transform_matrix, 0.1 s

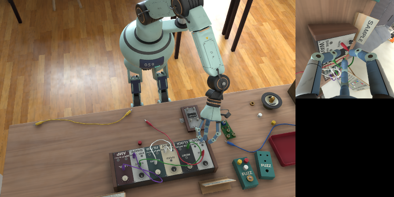R 653 116 128, 64 -30 -71, 66 -26 71, 25, tips 0 -20 147, 18 10 146, -18 10 146. Base. Camera 1172 -248 1199, -58 12 -80, 19 98 1
matrix: 0.396 0.656 0.643 0.653 0.918 -0.263 -0.298 0.116 -0.026 0.708 -0.706 0.128; gripper: 0.025; thumb: 0.000 -0.020 0.147; index: 0.018 0.010 0.146; middle: -0.018 0.010 0.146
base: 0.000 0.000 0.000

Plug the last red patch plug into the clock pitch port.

matrix: 0.397 0.656 0.642 0.651 0.918 -0.263 -0.298 0.117 -0.027 0.707 -0.706 0.133; index: 0.018 0.011 0.146; middle: -0.018 0.009 0.146
